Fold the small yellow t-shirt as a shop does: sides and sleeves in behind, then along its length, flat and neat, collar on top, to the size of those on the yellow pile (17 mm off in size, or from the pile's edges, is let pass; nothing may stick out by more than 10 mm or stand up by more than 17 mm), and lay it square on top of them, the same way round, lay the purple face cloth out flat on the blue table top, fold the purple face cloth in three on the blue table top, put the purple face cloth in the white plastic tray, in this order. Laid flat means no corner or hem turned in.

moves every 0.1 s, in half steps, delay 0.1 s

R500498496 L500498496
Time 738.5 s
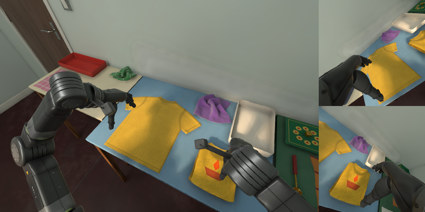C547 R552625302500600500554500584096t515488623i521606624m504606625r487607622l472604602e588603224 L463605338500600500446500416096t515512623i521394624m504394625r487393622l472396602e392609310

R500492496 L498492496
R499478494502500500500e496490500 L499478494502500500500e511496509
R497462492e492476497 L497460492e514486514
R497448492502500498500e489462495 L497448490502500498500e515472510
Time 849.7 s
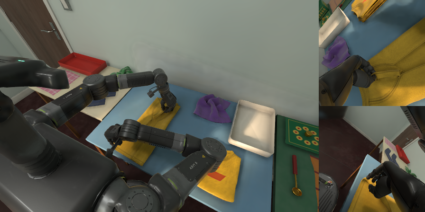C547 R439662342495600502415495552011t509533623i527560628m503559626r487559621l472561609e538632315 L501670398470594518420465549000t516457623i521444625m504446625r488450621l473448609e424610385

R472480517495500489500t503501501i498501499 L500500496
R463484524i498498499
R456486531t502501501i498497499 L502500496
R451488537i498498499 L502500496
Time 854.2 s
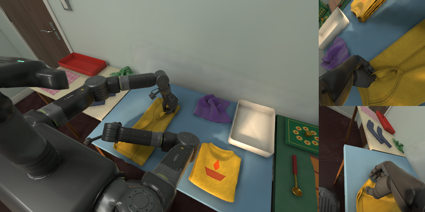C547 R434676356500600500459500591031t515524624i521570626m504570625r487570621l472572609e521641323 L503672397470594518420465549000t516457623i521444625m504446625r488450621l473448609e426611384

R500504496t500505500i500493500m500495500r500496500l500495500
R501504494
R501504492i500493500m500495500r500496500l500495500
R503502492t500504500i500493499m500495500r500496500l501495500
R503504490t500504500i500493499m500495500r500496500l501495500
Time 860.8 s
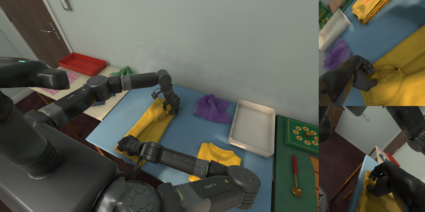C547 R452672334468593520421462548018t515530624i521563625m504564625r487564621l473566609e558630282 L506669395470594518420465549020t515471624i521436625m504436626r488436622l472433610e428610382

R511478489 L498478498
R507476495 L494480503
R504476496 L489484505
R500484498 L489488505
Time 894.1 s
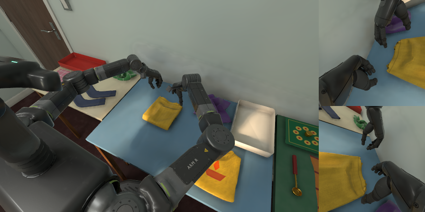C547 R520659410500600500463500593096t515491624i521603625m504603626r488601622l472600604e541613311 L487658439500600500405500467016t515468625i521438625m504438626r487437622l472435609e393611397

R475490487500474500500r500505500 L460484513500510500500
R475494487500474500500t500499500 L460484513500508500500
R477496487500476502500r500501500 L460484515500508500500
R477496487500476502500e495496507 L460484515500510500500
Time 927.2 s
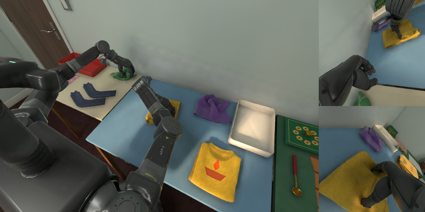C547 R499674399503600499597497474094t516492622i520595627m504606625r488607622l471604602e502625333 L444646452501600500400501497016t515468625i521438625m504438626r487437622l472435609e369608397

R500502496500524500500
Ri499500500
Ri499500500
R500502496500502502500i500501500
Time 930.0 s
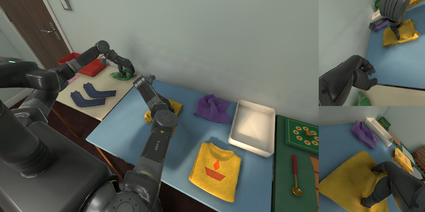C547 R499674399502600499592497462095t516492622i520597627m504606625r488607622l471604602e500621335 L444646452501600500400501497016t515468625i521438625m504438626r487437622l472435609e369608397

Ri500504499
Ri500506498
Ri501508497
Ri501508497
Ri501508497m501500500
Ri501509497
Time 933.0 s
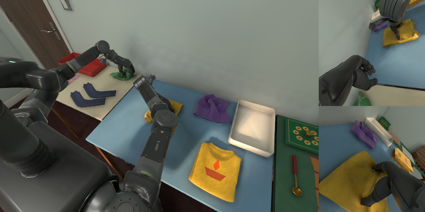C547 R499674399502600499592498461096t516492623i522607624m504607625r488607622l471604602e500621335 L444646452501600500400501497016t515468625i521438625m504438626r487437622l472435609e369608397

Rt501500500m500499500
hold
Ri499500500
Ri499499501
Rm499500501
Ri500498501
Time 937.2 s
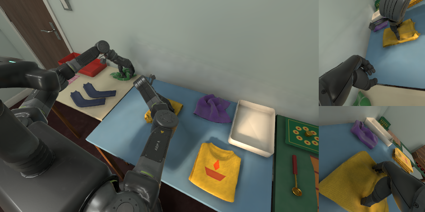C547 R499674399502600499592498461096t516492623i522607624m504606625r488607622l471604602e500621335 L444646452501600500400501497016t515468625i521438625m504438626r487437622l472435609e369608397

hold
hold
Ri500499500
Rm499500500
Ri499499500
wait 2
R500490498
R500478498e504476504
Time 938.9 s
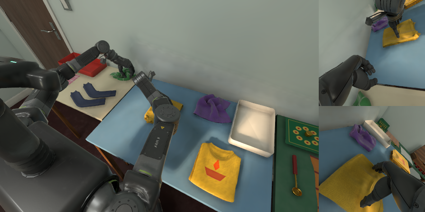C547 R499668399502600498592498461096t515487623i521605624m503606625r488607622l471604602e503614336 L444646452501600500400501497016t515468625i521438625m504438626r487437622l472435609e369608397

hold
R500480496502492502500t500505501i500490501m501494500r500495500l501496502e514484498 L511500491500498502500t500505500i500495500m500495500r500495500l500495500
R500462496504482504500t500511501i500484501m501489500r500489500l501492504e531466494 L524504487500494502500t500510500i500490500m500490500r500490500l500490500
R504462496504474504500t500512501i500485501m500488500r500489500l501492504e537460492 L530504485502494502500
R506476497500468502500t499513500i500487500m500488500r500489500l500494503e533464490 L528504485502494500500
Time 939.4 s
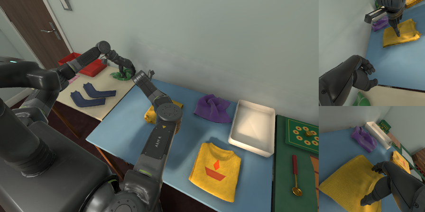C547 R499664399500600500595500469085t516495624i521593625m504598625r488599622l472598605e508609335 L446647451500600500400500495029t515475625i521431625m504431626r487430622l472428609e370608397

R508486497500466500500t499513500i500487500m500488500r500489500l500493503e531474490 L521504488500494500500
R508486499500466500500t500513500i500488500m500488500r500489500l500490502 L519502490500494500500
R512486499500466500500t500513500i500489500m500488500r500489500l500489502 L520500488500494500500
R514488500500466500500t500511500i500495500m500488500r500488500l500488500 L520502488500494500500
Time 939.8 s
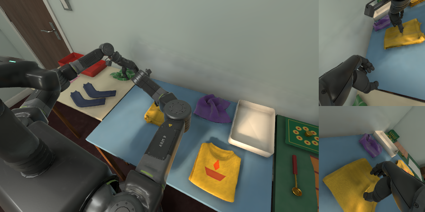C547 R501661399500600500600500492054t515511624i521577625m504583625r488585622l473587609e515605332 L451648449500600500400500491036t515478625i521428625m504428626r487427622l472425609e371608397

R516490500500466500500t500499500i501500500m500499500r500490500l500490500 L518502488500494500500
R518490500500466500500t500504500i500496500m500499500l500493500 L517500490500494500500
R520490502500468500500t501500500i500498500m500497500r500498500l500499500 L517500490
R520492502500468500500t500504500r500499500l500499500 L517502490500496500500
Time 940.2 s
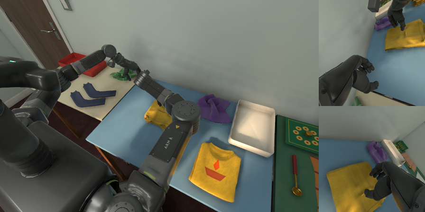C547 R504659400500600500599500515043t515517624i521572625m504578625r488574622l472576609e522603329 L454649448499600500401499487036t515478625i521428625m504428626r487427622l472425609e372609397

R520494502500466500500i500499500m500499500 L518502488500494500500
R520494502502466502500t500511498i500495499m500499499 L518502488500494500500
R522494503502466502500t500501500i501500500m500499500 L520500488502494500500
R522494503500466500500t500507499i500498500m500496500 L520502488502494500500
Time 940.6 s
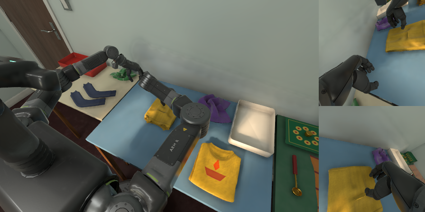C547 R508658401500600500592500538032t515524624i521569625m504574625r488573622l472575609e529602324 L458650446499600500401499483036t515478625i521428625m504428626r487427622l472425609e374609397

R520494502500466500500t500497501i500504501m500499501 L521502488500494500500
R518496504500466500500 L522504486500494500500
R518496504502466500500m500501500 L524504487500494500500
R518498504502466500500 L526504485500494500500
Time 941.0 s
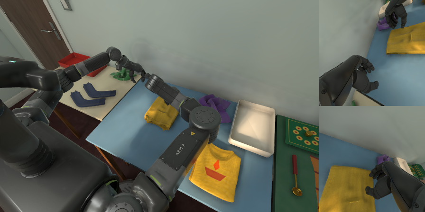C547 R512658402500600499581500559035t515522624i521572626m504572626r488573622l472575609e534602319 L462651444499600500402499479036t515478625i521428625m504428626r487427622l472425609e375610397

R515498506500466500500 L530504483500492500500
R515498508500468500500 L532504482500490500500
R515498508500468500500 L535504480500488498500
R515500508502466502500 L537504478502488500500e520494502
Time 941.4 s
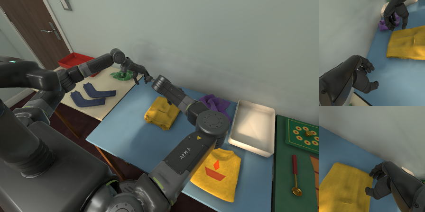C547 R515658404500600500565500576036t515522624i521572626m504572625r488573622l472575609e538602315 L468652441499600500404499473036t515478625i521428625m504428626r487427622l472425609e379610398

R515500508502466500500 L539504476502490500500
R517500508500466500500 L543504475500490500500
R515500508500466500500e512498485 L543506475500490500500
R515502510502466500500 L543508475500488500500
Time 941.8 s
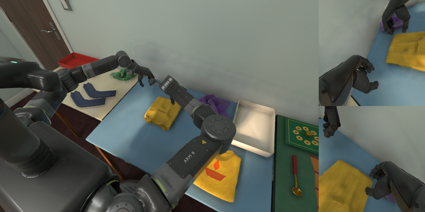C547 R518658406500600500545500589036t515522624i521572626m504572625r488573622l472575609e541603312 L476654437499600500406499466036t515478625i521428625m504428626r487427622l472425609e383609398

R515502510502466500500 L545508475500488500500
R515502510500468500500 L545508475500490500500
R513502508500468500500 L545510475502490500500
R511502507500466500500 L545512473502490498500
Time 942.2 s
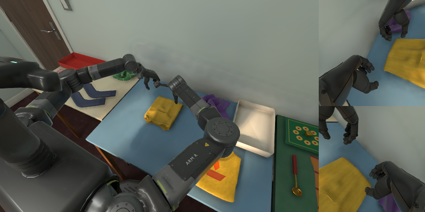C547 R521659409500600500523500597036t515522624i521572626m504572625r488573622l472575609e543604310 L486656433499600499409499459036t515478625i521428625m504428626r487427622l472425609e391610398

R511504505502468500500 L543514475500490500500
R509506505502472500500 L541516477500490500500e539504492
R510516503500484500500 L541524477e539504492
R506520503 L537530478
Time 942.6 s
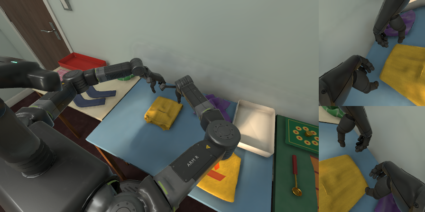C547 R523661410500600500502500600036t515522624i521572626m504572625r488573622l472575609e543606310 L494660428499600500412499452036t515478625i521428625m504428626r487427622l472425609e398611396

R502516502 L524522485
R500504500
hold
hold
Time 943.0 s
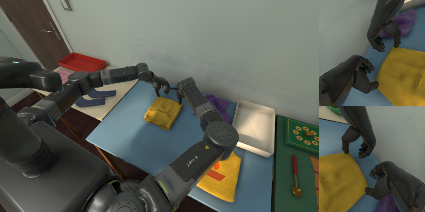C547 R524664411500600500501500600036t515522624i521572626m504572625r488573622l472575609e542608310 L499664426499600500412499452036t515478625i521428625m504428626r487427622l472425609e401612396

hold
L498498500
R498498500
hold
hold
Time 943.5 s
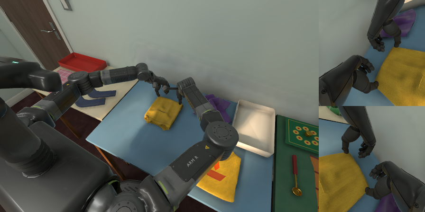C547 R524664411500600500502500600036t515522624i521572626m504572625r488573622l472575609e542608310 L499663426499600500412500452036t515478625i521428625m504428626r487427622l472425609e401612396

L498498498
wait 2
R498500504496498502500t500496500i500503500m500503500r500503500l500503500 L500500502498500504500t500504500i500497500m500497500r500497500l500497500
R497502508492498501500 L503502506495500507500
R497506510490500501500m500503500 L505506509495500509500m500497500r500497500
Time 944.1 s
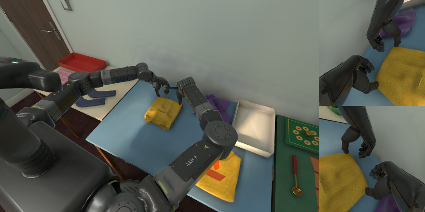C547 R524664412500600497501503600040t515519624i521575626m504575625r488575622l472577609e541608312 L499664427497600498412497452040t515481625i521425625m504425626r487425622l472423609e403612395

R499510506490500499500 L503510506495500509500i500499500
R500514504490500499500 L502514502495500507500
R498516502490500501500 L502516500495500507500
R498522500490500501500 L500522500497500508500
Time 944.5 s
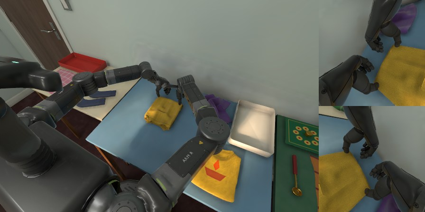C547 R524667413499599490501510599043t515518624i521575626m504576625r488576622l472578609e537609316 L499667428491599495413490453043t515482625i521425625m504424626r487424622l472422609e408613394

R498526500492500499500 L500526498497500508500
R498520498 L498520498
hold
hold
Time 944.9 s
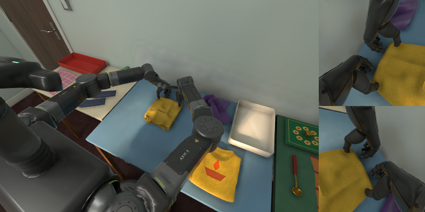C547 R524671413500599486501514599043t515518624i521575626m504576625r488576622l472578609e535610318 L500671428488599493413486453043t515482625i521425625m504424626r487424622l472422609e411614392

hold
R500500498 L498500498
R500506498 L498506498
R498508498 L498508498
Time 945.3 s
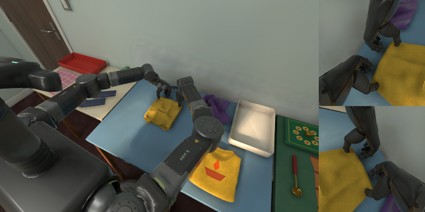C547 R524672413500599486501514599043t515518624i521575626m504576625r488576622l472578609e535611318 L499672428488599493413486453043t515482625i521425625m504424626r487424622l472422609e411614392

R498506498 L498508498
R498504498 L498504498
R498504498 L498502498
R498504498 L498502498
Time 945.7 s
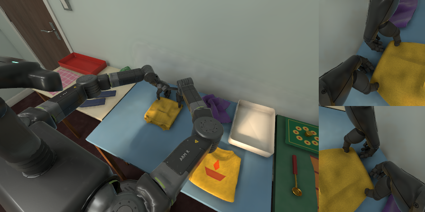C547 R524673413500599486501514599043t515518624i521575626m504576625r488576622l472578609e535612318 L499673428488599493413486453043t515482625i521425625m504424626r487424622l472422609e411615392

R498504496 L498504498
R498504496 L498504498
R498504496 L498504498
R498504498 L498504498
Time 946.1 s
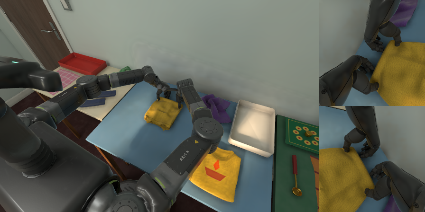C547 R524674412500599486501514599043t515518624i521575626m504576625r488576622l472578609e535612318 L499674428488599493413486453043t515482625i521425625m504424626r487424622l472422609e411616392

R498504498 L498504498
R498506498 L496504498
hold
R498506496
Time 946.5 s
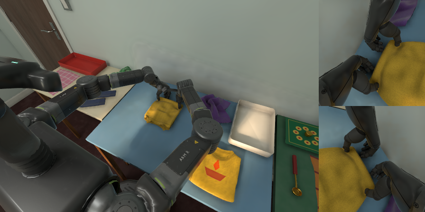C547 R524675412500599487501513599043t515518624i521575626m504576625r488576622l472578609e535613318 L499675427488599493413486453043t515482624i521424625m504424626r487424622l472422609e411616392

hold
Ri500501500
hold
Rt501499500
Rt501503500i500497500m500497500r500497500l500498500 Lt500497500i500503500m500503500r500503500l500502500
R501504494496500500500t500505500i500495500m500495500r500494500l500495500 L496502498500500502500t500494500i500505500m500505500r500505500l500504500
R499506492494500501500m500495500 L495502495498500504500m500505500r500505500l500504500
R499504492494500501500t500505500i500495500m500495500r500494500l500495500 L493502495497500506500t500495500i500505500m500505500r500505500l500505500
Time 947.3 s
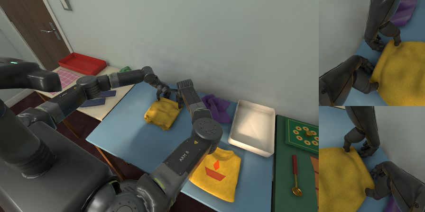C547 R524675412500599485501515599036t515521624i521571625m504572625r488571622l472574609e534613318 L499675427487599493413485453035t515479625i521428625m504429626r487428622l472426609e411616392

R499504490494500499500t500504500i500495500m500495500r500494500l500495500 L493502495497500506500t500495500i500505500m500505500r500505500l500505500
R499504490494500499500t501504500i500495500m500495500r500494500l500495500 L493502495497500506500t500495500i500505500m500506500r500505500l501505500
R499504490492500499500t501505500i500495500m500495500r500494500l500495500 L493502495497498506500t501495500i500505500m500506500r500505500l501505500
R499504490t501504500i500495500m500495500r500494500l500495500 L492504497497498506500t501495500i500505500m500506500r500505500l500505500
